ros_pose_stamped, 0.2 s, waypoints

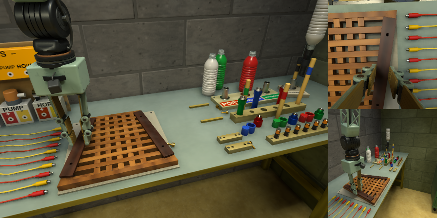R 694 -226 53, 0 0 -100, 18 98 0, 33. Base. Camera 152 -356 429, 84 -23 -50, -27 -96 -2
pose: {position: {x: 0.6941, y: -0.2263, z: 0.0526}, orientation: {x: -0.092, y: -0.996, z: -0.001, w: 0.001}}
gripper: {position: 0.0327}
base: {forward: 0.0000, left: 0.0000, turn_left: 0.000}

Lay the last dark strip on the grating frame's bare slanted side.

pose: {position: {x: 0.6941, y: -0.2263, z: 0.0497}, orientation: {x: -0.092, y: -0.996, z: -0.001, w: -0.002}}
gripper: {position: 0.0005}
